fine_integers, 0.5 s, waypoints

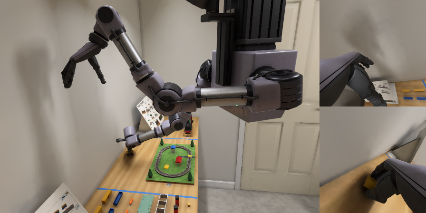R 475 -564 878, 0 0 -100, -7 -100 0, 27, tips 15 27 124, 22 69 126, 5 69 125, -11 40 62, -27 37 56. L 623 -33 1484, 0 0 -100, -100 0 0, 96, tips 15 12 123, 26 -105 124, 5 -106 125, -16 -106 122, -40 -102 103. Base. Camera 528 714 1606, -21 -93 -30, -97 23 -5
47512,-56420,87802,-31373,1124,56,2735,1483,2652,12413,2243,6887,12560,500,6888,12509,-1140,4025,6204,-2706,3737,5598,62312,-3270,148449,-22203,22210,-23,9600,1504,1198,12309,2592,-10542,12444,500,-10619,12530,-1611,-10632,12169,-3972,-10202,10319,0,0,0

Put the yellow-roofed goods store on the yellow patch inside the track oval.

43495,-51552,90972,-31302,-2772,6,1261,1600,3996,12107,2147,6126,12379,500,6264,12320,-1145,4120,5661,-2708,3788,5294,62310,-3273,148450,-22206,22207,-25,9600,1500,1195,12310,2591,-10540,12445,500,-10616,12531,-1612,-10632,12169,-3972,-10201,10319,-4,-4,0
